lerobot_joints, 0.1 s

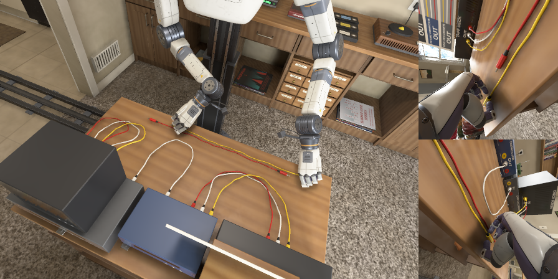R joints -9 0 -53 88 -56 -88 50, 310 -57 802, -4 -55 -83, 100 -7 0, 8, tips 18 31 106, 18 65 108, 6 44 74, -10 40 66, -21 39 60. L joints -26 35 0 93 -13 -32 17, 370 505 800, 7 55 -83, -99 12 0, 9, tips 18 -29 106, 18 -64 108, 6 -43 75, -10 -40 66, -22 -39 60. Torso joints 870. Camera 916 187 1572, -60 -10 -79, -30 95 10
{"right_j1.pos": -9.4, "right_j2.pos": -0.4, "right_j3.pos": -52.5, "right_j4.pos": 87.9, "right_j5.pos": -56.0, "right_j6.pos": -87.9, "right_j7.pos": 50.1, "right_grip.pos": 8, "right_thumb_x.pos": 17.7, "right_thumb_y.pos": 31.1, "right_thumb_z.pos": 106.4, "right_index_x.pos": 17.5, "right_index_y.pos": 64.6, "right_index_z.pos": 107.5, "right_middle_x.pos": 6.4, "right_middle_y.pos": 43.6, "right_middle_z.pos": 74.0, "right_ring_x.pos": -10.0, "right_ring_y.pos": 40.4, "right_ring_z.pos": 65.9, "right_little_x.pos": -21.3, "right_little_y.pos": 39.2, "right_little_z.pos": 59.7, "left_j1.pos": -25.8, "left_j2.pos": 35.5, "left_j3.pos": -0.2, "left_j4.pos": 93.1, "left_j5.pos": -13.4, "left_j6.pos": -31.9, "left_j7.pos": 17.4, "left_grip.pos": 10, "left_thumb_x.pos": 17.5, "left_thumb_y.pos": -29.3, "left_thumb_z.pos": 106.3, "left_index_x.pos": 17.8, "left_index_y.pos": -64.4, "left_index_z.pos": 107.6, "left_middle_x.pos": 6.1, "left_middle_y.pos": -43.2, "left_middle_z.pos": 74.6, "left_ring_x.pos": -10.3, "left_ring_y.pos": -40.2, "left_ring_z.pos": 66.2, "left_little_x.pos": -21.7, "left_little_y.pos": -38.7, "left_little_z.pos": 59.9, "t1.pos": 870.3}

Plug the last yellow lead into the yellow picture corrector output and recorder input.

{"right_j1.pos": -9.4, "right_j2.pos": -0.4, "right_j3.pos": -52.5, "right_j4.pos": 87.6, "right_j5.pos": -55.8, "right_j6.pos": -87.9, "right_j7.pos": 50.0, "right_grip.pos": 8, "right_thumb_x.pos": 17.8, "right_thumb_y.pos": 30.8, "right_thumb_z.pos": 106.5, "right_index_x.pos": 17.6, "right_index_y.pos": 62.3, "right_index_z.pos": 108.5, "right_middle_x.pos": 6.3, "right_middle_y.pos": 43.3, "right_middle_z.pos": 73.9, "right_ring_x.pos": -10.0, "right_ring_y.pos": 40.4, "right_ring_z.pos": 65.9, "right_little_x.pos": -21.5, "right_little_y.pos": 39.3, "right_little_z.pos": 59.7, "left_j1.pos": -25.7, "left_j2.pos": 35.5, "left_j3.pos": -0.3, "left_j4.pos": 93.0, "left_j5.pos": -13.4, "left_j6.pos": -31.9, "left_j7.pos": 17.3, "left_grip.pos": 10, "left_thumb_x.pos": 17.6, "left_thumb_y.pos": -29.2, "left_thumb_z.pos": 106.3, "left_index_x.pos": 17.4, "left_index_y.pos": -64.9, "left_index_z.pos": 107.9, "left_middle_x.pos": 6.1, "left_middle_y.pos": -43.2, "left_middle_z.pos": 74.7, "left_ring_x.pos": -10.4, "left_ring_y.pos": -40.3, "left_ring_z.pos": 65.6, "left_little_x.pos": -21.1, "left_little_y.pos": -38.8, "left_little_z.pos": 59.1, "t1.pos": 869.9}
